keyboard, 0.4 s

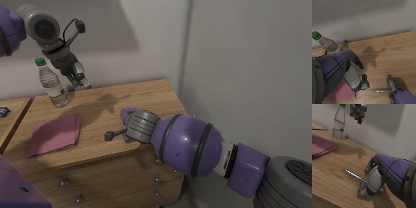R -117 438 373, -25 95 16, -24 -22 95, 20, tips 17 21 107, 17 70 108, 6 43 74, -10 41 66. L -227 296 432, 42 88 -23, 47 -43 -77, 10, tips 17 -29 106, 18 -65 107, 6 -43 74, -10 -40 66. Camera 453, 0 64 77, 100 0 0

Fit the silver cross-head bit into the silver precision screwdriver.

R> a5 r52 w3 x2 thumb 0 1 0
